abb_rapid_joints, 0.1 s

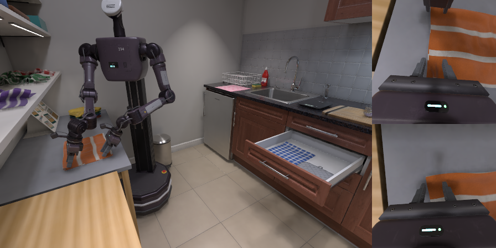R joints 27 -4 -34 54 46 -74 39, 578 -148 812, 20 -34 -92, -78 -62 5, 42. L joints 7 17 -35 86 -34 -35 22, 470 -15 813, 35 -52 -78, -79 -62 6, 42. Torso joints 840. Base. Camera 1304 555 1356, -92 -10 -39, -10 100 -2
T_ROB_R: MoveAbsJ [26.8,-3.8,-34.2,53.8,46.0,-74.0,38.8], vmax, fine, tool0;
T_ROB_R: g_MoveTo 42.2;
T_ROB_L: MoveAbsJ [7.3,17.2,-35.2,85.9,-34.1,-35.4,21.9], vmax, fine, tool0;
T_ROB_L: g_MoveTo 42.4;
Set_torso [839.7];
Set_base [0.0,0.0,0.0];

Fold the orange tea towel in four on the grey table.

T_ROB_R: MoveAbsJ [26.5,-4.4,-33.3,52.7,45.3,-72.3,39.5], vmax, fine, tool0;
T_ROB_L: MoveAbsJ [7.3,17.0,-35.6,84.7,-33.0,-34.6,21.0], vmax, fine, tool0;
Set_base [0.1,0.0,0.0];
